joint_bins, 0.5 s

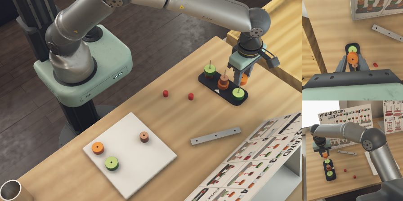R joints -19 38 25 79 -16 67 45, 533 335 927, 0 0 -100, 0 -100 0, 35. Torso joints 428. Camera 905 -278 1781, -48 33 -81, 65 76 -7

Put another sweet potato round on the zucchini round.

129 141 128 141 119 104 135 74 128
